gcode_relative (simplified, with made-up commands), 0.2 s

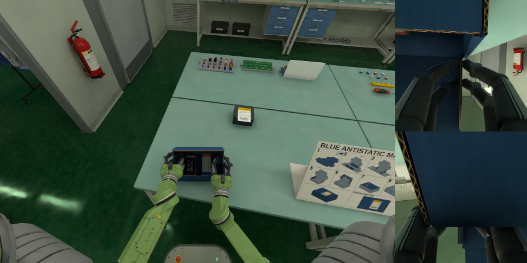R 509 -113 936, 100 -9 -1, 9 100 4, 0, tips 20 -6 142, 18 3 142, -18 5 143, -18 -7 145. L 518 107 943, 91 -2 -42, 0 100 -3, 0, tips 19 8 147, 18 -8 146, -18 -8 147, -18 8 147. Base. Head 0 52. Camera 106 0 1660, 62 0 -78, 0 -100 0

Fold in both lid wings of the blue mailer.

T2 G91 G1 X0.0 Y0.0 Z0.0 A0.0 B0.0 C0.0 S2.2
T2 M100 (thumb) 0.0 1.7 0.0
T2 M100 (index) 0.0 -2.4 -0.4
T2 M100 (middle) 0.0 -2.3 -0.5
T2 M100 (ring) 0.0 2.2 -0.2
